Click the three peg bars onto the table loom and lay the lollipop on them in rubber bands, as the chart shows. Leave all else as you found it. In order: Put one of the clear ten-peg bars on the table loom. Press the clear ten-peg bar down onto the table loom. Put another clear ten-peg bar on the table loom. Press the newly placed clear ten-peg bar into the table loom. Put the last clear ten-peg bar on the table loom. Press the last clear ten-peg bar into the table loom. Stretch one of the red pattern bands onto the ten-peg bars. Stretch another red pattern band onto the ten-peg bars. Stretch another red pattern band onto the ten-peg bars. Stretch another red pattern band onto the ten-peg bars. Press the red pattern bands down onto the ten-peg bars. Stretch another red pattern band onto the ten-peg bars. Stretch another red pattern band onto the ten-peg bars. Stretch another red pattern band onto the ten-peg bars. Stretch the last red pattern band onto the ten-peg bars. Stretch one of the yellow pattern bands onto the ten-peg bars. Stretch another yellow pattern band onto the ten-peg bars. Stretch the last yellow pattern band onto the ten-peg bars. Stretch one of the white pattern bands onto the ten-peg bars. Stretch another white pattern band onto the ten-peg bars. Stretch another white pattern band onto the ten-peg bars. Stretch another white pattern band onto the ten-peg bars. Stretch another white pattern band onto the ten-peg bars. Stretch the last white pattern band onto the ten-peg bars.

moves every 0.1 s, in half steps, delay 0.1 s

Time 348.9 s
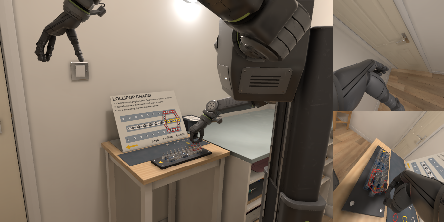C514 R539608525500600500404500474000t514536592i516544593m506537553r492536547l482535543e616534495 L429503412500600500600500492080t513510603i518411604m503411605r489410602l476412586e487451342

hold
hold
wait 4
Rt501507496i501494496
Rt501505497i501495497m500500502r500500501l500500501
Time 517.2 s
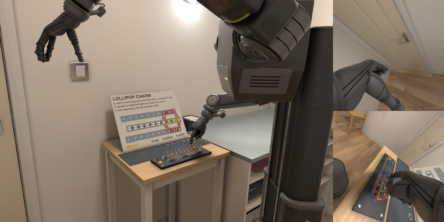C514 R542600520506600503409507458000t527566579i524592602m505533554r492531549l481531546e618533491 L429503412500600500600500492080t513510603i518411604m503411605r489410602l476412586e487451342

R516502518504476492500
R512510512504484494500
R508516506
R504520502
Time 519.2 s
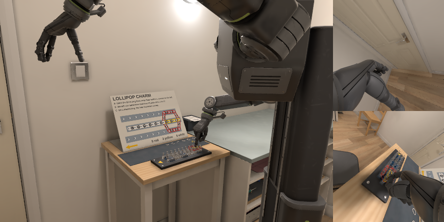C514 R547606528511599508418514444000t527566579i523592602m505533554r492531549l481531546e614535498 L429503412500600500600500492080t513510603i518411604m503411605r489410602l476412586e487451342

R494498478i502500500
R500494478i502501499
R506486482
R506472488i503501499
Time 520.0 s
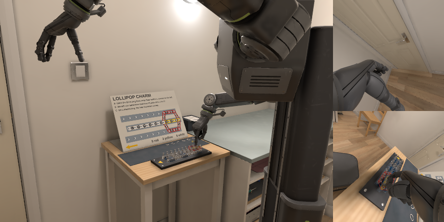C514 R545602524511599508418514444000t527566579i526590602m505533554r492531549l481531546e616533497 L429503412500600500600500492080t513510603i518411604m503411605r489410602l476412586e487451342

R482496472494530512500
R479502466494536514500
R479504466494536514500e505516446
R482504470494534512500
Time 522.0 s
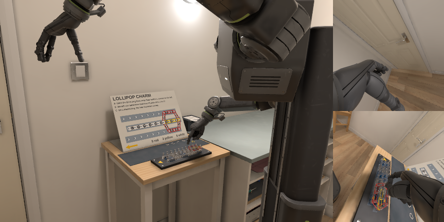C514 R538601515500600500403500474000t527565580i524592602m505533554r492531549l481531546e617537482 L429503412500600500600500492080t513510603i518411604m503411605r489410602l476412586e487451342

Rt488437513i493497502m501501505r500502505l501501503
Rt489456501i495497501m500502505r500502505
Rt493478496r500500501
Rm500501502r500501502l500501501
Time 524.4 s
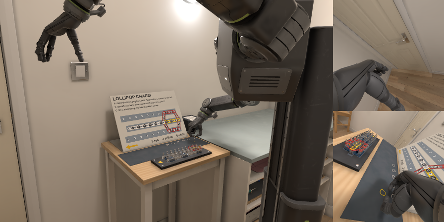C514 R541611558502600493404500472007t514525590i515552591m505536562r492534555l482533550e598540512 L429503412500600500600500492080t513510603i518411604m503411605r489410602l476412586e487451342

Rt500501500i500499500m500500501r500500501l500500501
Rt500501500i500501500
Rm500500501l500500501
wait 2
R500508496t500502500i500498500
R498518494t500503499i500497499m500500499r500500499l501500499
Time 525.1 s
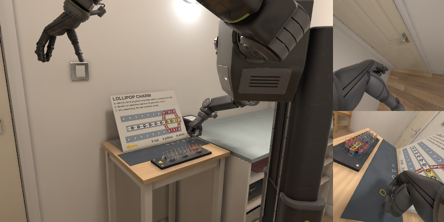C514 R541611558502600493404500472006t514526590i515552592m505536563r492534556l482533550e598540512 L429503412500600500600500492080t513510603i518411604m503411605r489410602l476412586e487451342

R498526492t500502500i500498500m500501500
R498530494
R498528494t501503499i501497499m500500498r500500498l500500499
R500522496t500500501i500500501m500500501r499500500l500500501
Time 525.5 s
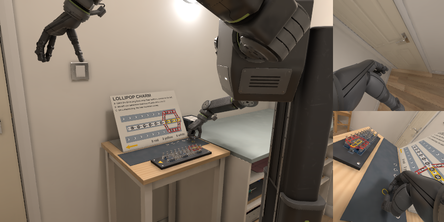C514 R541615557502600493404500471003t514528590i515550591m505537562r492534555l483533550e596542512 L429503412500600500600500492080t513510603i518411604m503411605r489410602l476412586e487451342

Rt500501499i500498499m500500499l499500500
Rt500500501i500500501m500500501r500500501l500500501
R502500498t500501500i500498499
Rt501503499i501496498m500500498r500500498l501500498
Rt500500501i500500501m500500501r500500501l501500500
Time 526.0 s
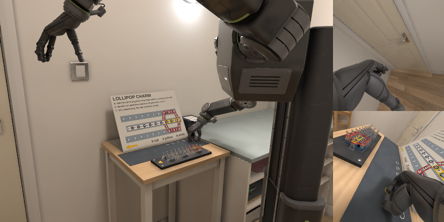C514 R540618557502600493404500472001t515530590i515549591m505536562r492534555l482533550e595543512 L429503412500600500600500492080t513510603i518411604m503411605r489410602l476412586e487451342

Rt500500501i500501501m500500501r500500501
Rt499503501i500497501l500500501
hold
Rt499504500i500495500
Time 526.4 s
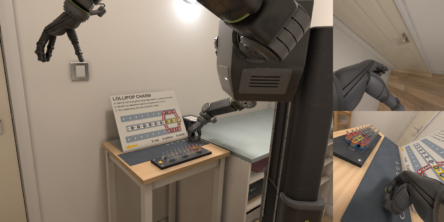C514 R541618557502600493404500472000t515532590i516547592m505536562r492534556l482533550e595543512 L429503412500600500600500492080t513510603i518411604m503411605r489410602l476412586e487451342

Rt500504500i500496500
Rt500504500i500496499
Ri501496499
Rt501504500i501495499
Rt500505499i500499499
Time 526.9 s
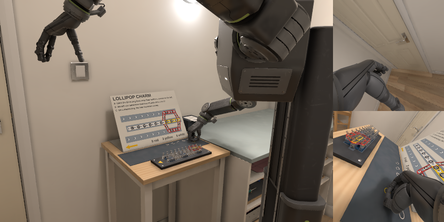C514 R540618557502600493404500472000t514535591i516544592m505536562r492534556l482533550e595543512 L429503412500600500600500492080t513510603i518411604m503411605r489410602l476412586e487451342

Rt500502499i500498499
Rt501505497i501495497m500500498r500500498l500500499
Ri501494496m500500497l500500498
Rt501505497r500500497
Rm500500497l501500498
Rm500500497r500500498l501500498
Rr500500498
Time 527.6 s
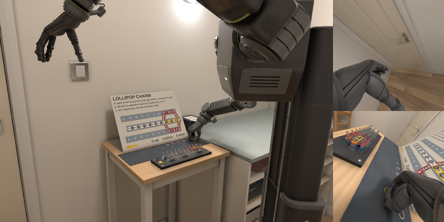C514 R541618557502600493404500472000t514535591i516544592m506537559r492534553l482533548e595543512 L429503412500600500600500492080t513510603i518411604m503411605r489410602l476412586e487451342

Rm500500497r500500498l500500498
Rr500500498
Rm500500498r500500498l500501498
Rm500501498r500501498
R502496498
R500492498l500501499
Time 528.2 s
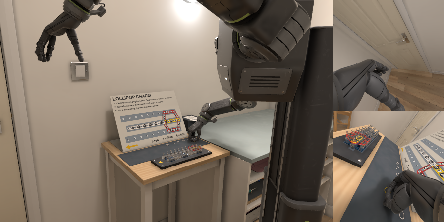C514 R541618557502600493404500472000t514535591i516544592m506537555r492534549l482534545e595543512 L429503412500600500600500492080t513510603i518411604m503411605r489410602l476412586e487451342

R498486498r499501499
R494484496
R492484496
R490488494
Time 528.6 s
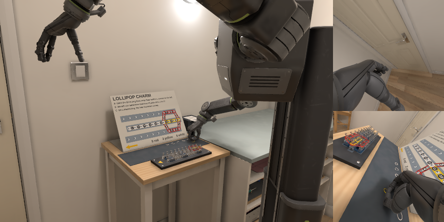C514 R540616557502600493404500471000t514535591i516544592m506538554r491535548l482535544e596543512 L429503412500600500600500492080t513510603i518411604m503411605r489410602l476412586e487451342

R488492494
R488496494
R492500496
R496504496
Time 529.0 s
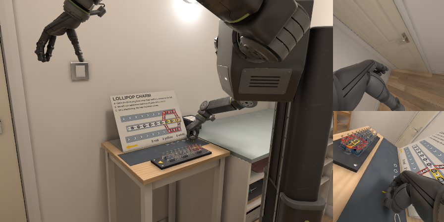C514 R538615556502600493404500471000t514535591i516544592m506538554r491535548l482535544e596542512 L429503412500600500600500492080t513510603i518411604m503411605r489410602l476412586e487451342

hold
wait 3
Rt501505497i501495497m500500501
Rt501501498i501499498m500500502r500499502l500500502
Rt501498499i500502499m500499506r500499505l500499503
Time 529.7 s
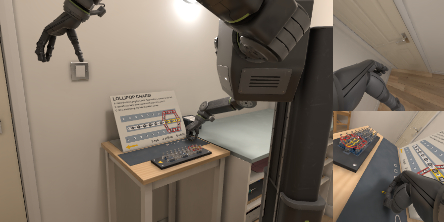C514 R537616556502600493404500472000t514535591i516544592m506538554r491535548l482535544e595543512 L429503412500600500600500492080t513510603i518411604m503411605r489410602l476412586e487451342

Rt500496500i499504500m500499507r500499504l501498505
Rt500496500l500499504
Rt500498500r500500502l500499503
hold
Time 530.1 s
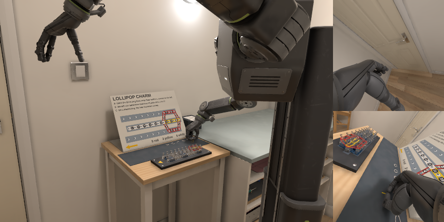C514 R537616556502600493404500472000t514532590i515547592m506536561r491534553l482533549e595543512 L429503412500600500600500492080t513510603i518411604m503411605r489410602l476412586e487451342

Rr500500502
Rr500500502
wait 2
Rt500504500i501495499
hold
Rt500504500
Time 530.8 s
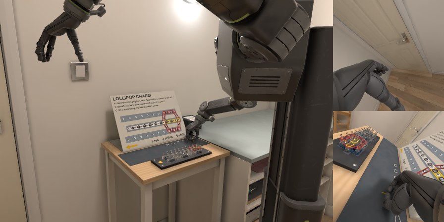C514 R537616556502600493404500472000t515533590i516546592m506537562r491534556l482533550e595543512 L429503412500600500600500492080t513510603i518411604m503411605r489410602l476412586e487451342

Rt500504500i500496499
Rt500504500i500496499
Rt500504500
Rt500505499i501495498
Rt501502498i501498498
Rt501505497i501495497r500500499l501500499
R502496498t501507495i501493495m500500497r500500497l501500498
R502492498i501493496
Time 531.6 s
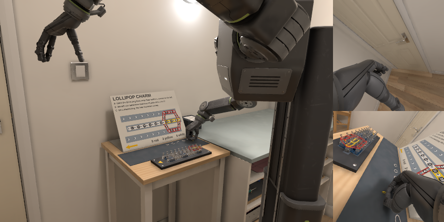C514 R537616556502600493404500472000t514535591i516544592m506537562r491534555l482533549e595543512 L429503412500600500600500492080t513510603i518411604m503411605r489410602l476412586e487451342

R502484498l501500498
R502476498m500500497r500500498l501500498
R502472498r500500498
R500470498m500500497r500500498l500500498
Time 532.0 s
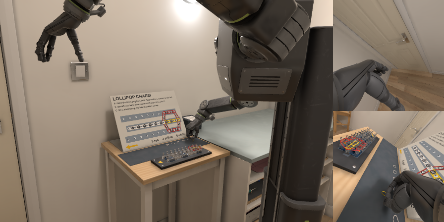C514 R537614556502600493404500472000t514535591i516543592m506537559r491534553l483533547e596542512 L429503412500600500600500492080t513510603i518411604m503411605r489410602l476412586e487451342

R502474500m500500497r500500498l500500498
R500482500r500500498
R502490498m500500498r500500498l500501498
R500494498m500501498r500501498
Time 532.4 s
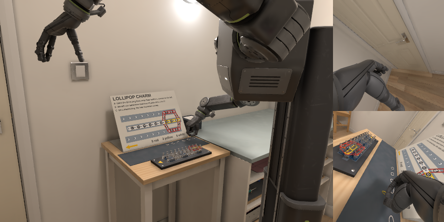C514 R537609556502600493404500472000t514535591i516543592m506537555r492534550l482533545e598541512 L429503412500600500600500492080t513510603i518411604m503411605r489410602l476412586e487451342

R502496498
Rl500501499
Rr500501499
hold
Rl500501500
Rr500501499
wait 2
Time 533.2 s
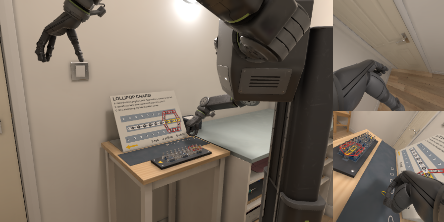C514 R537609556502600493404500472000t514535591i516543592m506538553r492536547l482535543e598541512 L429503412500600500600500492080t513510603i518411604m503411605r489410602l476412586e487451342

R500488492502496500500
R498478482502494500500
R496464470502490502500
R491458458502488502500
R489460448502486502500
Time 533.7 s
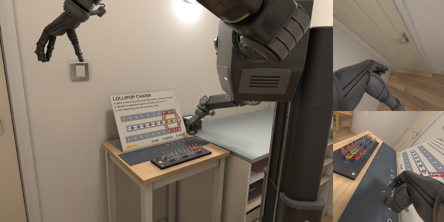C514 R537606554502600494405500469000t514535591i516543592m506538553r492536547l482535543e600540511 L429503412500600500600500492080t513510603i518411604m503411605r489410602l476412586e487451342

R487470438502484502500
R485484422502484502500
R479494406502484502500
R474498390502482502500
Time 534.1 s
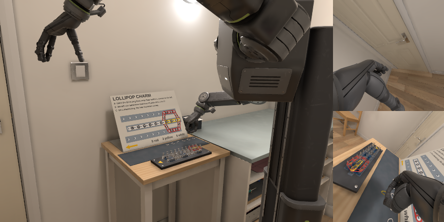C514 R535601545502600496408500461000t514535591i516543592m506538553r492536547l482535543e605538508 L429503412500600500600500492080t513510603i518411604m503411605r489410602l476412586e487451342

R472500378502480504500
R474500378502480504500
R476500386502482504500
R478500404502484502500
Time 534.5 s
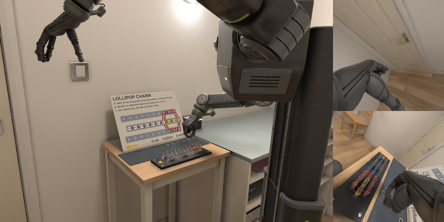C514 R530601526501600498413500451000t514535591i516543592m506538553r492536547l482535543e608539502 L429503412500600500600500492080t513510603i518411604m503411605r489410602l476412586e487451342

R483500422502486502500
R487506442
R493514458500494502500
R498522476500496500500
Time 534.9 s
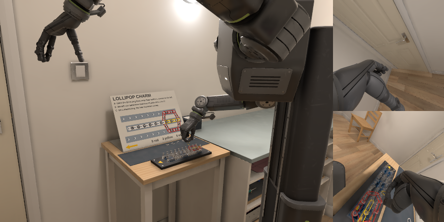C514 R527601512500600500417500444000t514535591i516543592m506538553r492536547l482535543e610540498 L429503412500600500600500492080t513510603i518411604m503411605r489410602l476412586e487451342

R502524490
R506518500
R508510504
R510502506
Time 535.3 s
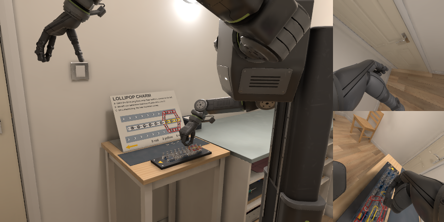C514 R526605509500600500418500443000t514535591i516543592m506538553r492536547l482535543e609541497 L429503412500600500600500492080t513510603i518411604m503411605r489410602l476412586e487451342

R510500506
R508500506
R506500508
R504500508
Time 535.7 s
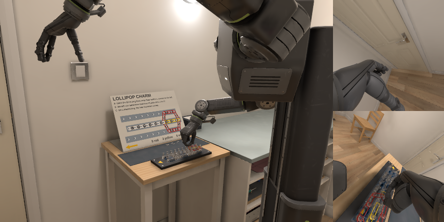C514 R528606510500600500418500443000t514535591i516543592m506538553r492536547l482535543e609541497 L429503412500600500600500492080t513510603i518411604m503411605r489410602l476412586e487451342

R504500506
R508502498
R512502490
R514502488
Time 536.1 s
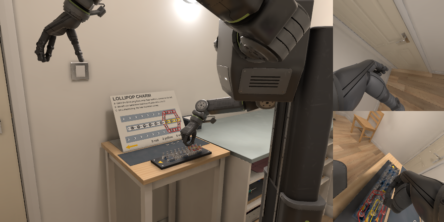C514 R528606512500600500418500443000t514535591i516543592m506538553r492536547l482535543e609540497 L429503412500600500600500492080t513510603i518411604m503411605r489410602l476412586e487451342

R512502492
R508504500
R504504504
R504502508
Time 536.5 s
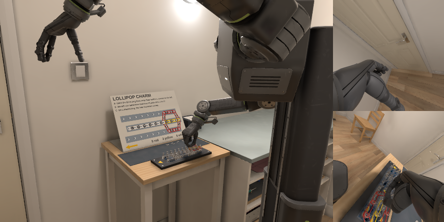C514 R530607510500600500418500443000t514535591i516543592m506538553r492536547l482535543e611540496 L429503412500600500600500492080t513510603i518411604m503411605r489410602l476412586e487451342

R506502508
R512500508
R518500506
R522498506
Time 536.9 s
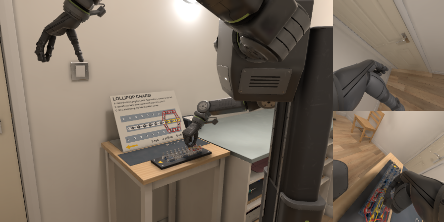C514 R531607512500600500418500443000t514535591i516543592m506538553r492536547l482535543e611540496 L429503412500600500600500492080t513510603i518411604m503411605r489410602l476412586e487451342

R524500508
R526500508
R526502506
R522502506
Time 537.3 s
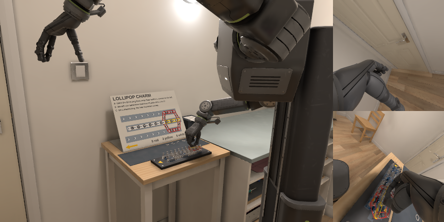C514 R534607513500600500418500443000t514536591i516543592m506538553r492536547l482535543e612538496 L429503412500600500600500492080t513510603i518411604m503411605r489410602l476412586e487451342

R516502504
R508502506
R502502508
R496500512
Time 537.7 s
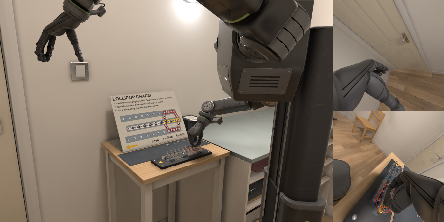C514 R537608514500600500418500443000t514536591i516543592m506538553r492536547l482535543e614537495 L429503412500600500600500492080t513510603i518411604m503411605r489410602l476412586e487451342

R494500516
R492500516500508500500
R492498514500516500500
R494496512500526500500
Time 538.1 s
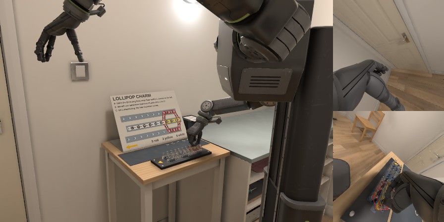C514 R536607516500600500417500444000t514536591i516544592m506538553r492536547l482535543e612537497 L429503412500600500600500492080t513510603i518411604m503411605r489410602l476412586e487451342

R494496510500532502500
R498496502500534502500i501494497
R500500496500534502500t501505498i501496498m500500501r500500501
R502500492500532500500t501504498m500499502r500500502l501499501e505512452
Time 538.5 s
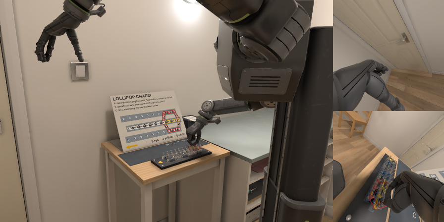C514 R535607518500600500410500456000t514536591i516543592m506538553r492536547l482535543e613539493 L429503412500600500600500492080t513510603i518411604m503411605r489410602l476412586e487451342

R502502492500528500500m500499503r500499502l501499502
R502504494r500499502
R502504496m500500502r500499502l500500502
R502504498l500500501
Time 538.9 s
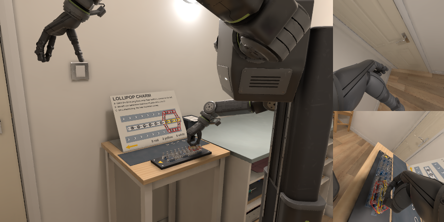C514 R534607517500600500404500473000t514536592i516544592m506537556r492535549l482534545e614540486 L429503412500600500600500492080t513510603i518411604m503411605r489410602l476412586e487451342

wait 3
Rt501505497i501495497
Rt501506497i501494497m500500499r500501499l500500499
Rt501506496m500500498r500501498
Rt500507496i500493496l500501498
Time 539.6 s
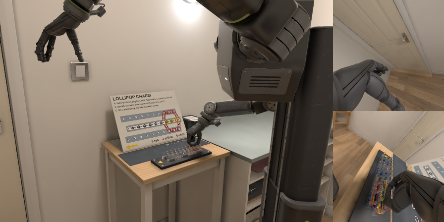C514 R534608517500600500403500474000t515536592i517544592m506537556r492535550l482534545e614541485 L429503412500600500600500492080t513510603i518411604m503411605r489410602l476412586e487451342

Rm500500498r499500498
Rm500501498r499501498
Rl500500499
hold
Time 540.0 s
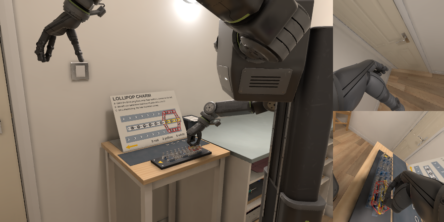C514 R534608516500600500403500474000t514536592i516543592m506537554r491536548l482535543e614541485 L429503412500600500600500492080t513510603i518411604m503411605r489410602l476412586e487451342

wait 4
R502498498500494500500
R500494498500484500500
R494494494500474500500i501494496
R490494488500466500500t501505497i501495497
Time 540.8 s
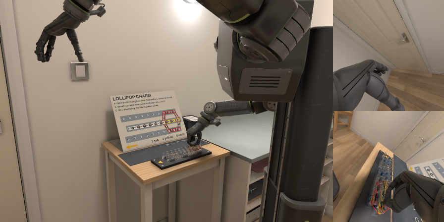C514 R534608516500600500404500471000t514536592i516543592m506538553r491536547l481535543e614540486 L429503412500600500600500492080t513510603i518411604m503411605r489410602l476412586e487451342

R488496482500462500500m500499501r500499501l501500501
R488496480500462500500m500499502r500499502l501499502
R488498476500468502500
R486498474500476502500t503508496l500500501
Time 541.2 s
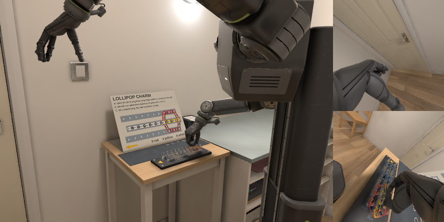C514 R533607515500600500412500452000t512534592i516542592m506537554r491536548l482535544e612539493 L429503412500600500600500492080t513510603i518411604m503411605r489410602l476412586e487451342

R488500474t504510495i501496498r500500499
R490502476500492500500t505513494i501497498m500501499l500501499
R490504486i501497498r500501498
R488504494t507517493m500501498l500500499
